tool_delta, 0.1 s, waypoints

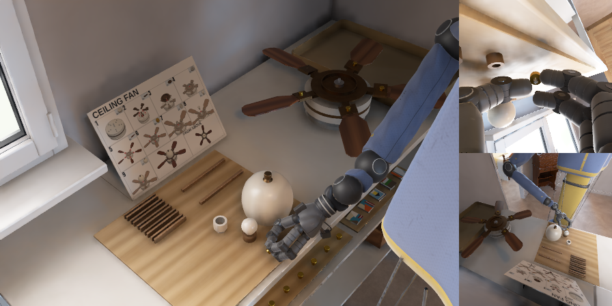R 75 1162 916, -78 57 -25, 8 -31 -95, 4, tips 0 -16 159, 15 14 161, -15 8 158. Base. Camera 1996, -2 66 75, 100 3 0

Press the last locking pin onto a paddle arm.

R507497502500500500496t500503499i500493496m500500500 B500500500
